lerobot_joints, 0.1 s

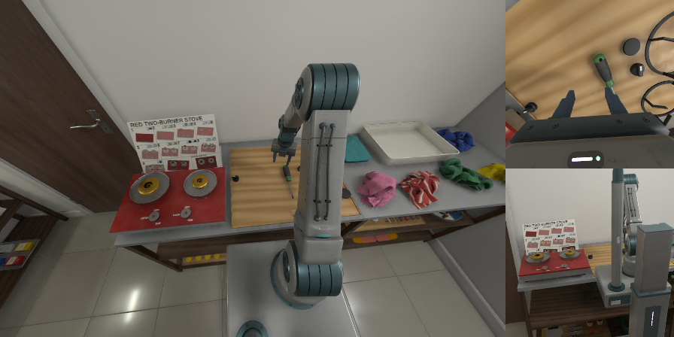R joints 5 34 -1 108 2 39 14, 547 -48 126, 0 1 -100, -37 -93 -1, 57. Torso joints 553. Base. Camera -1 143 759, 63 -5 -78, -9 -100 0
{"j1.pos": 4.7, "j2.pos": 33.6, "j3.pos": -1.5, "j4.pos": 107.8, "j5.pos": 2.1, "j6.pos": 38.8, "j7.pos": 14.1, "grip.pos": 52, "t1.pos": 553.5, "forward.pos": 0.0, "left.pos": 0.0, "turn_left.pos": 0.0}

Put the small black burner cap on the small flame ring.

{"j1.pos": 10.6, "j2.pos": 36.6, "j3.pos": -3.1, "j4.pos": 103.2, "j5.pos": 3.7, "j6.pos": 40.4, "j7.pos": 12.2, "grip.pos": 52, "t1.pos": 553.5, "forward.pos": 0.0, "left.pos": 0.0, "turn_left.pos": 0.0}
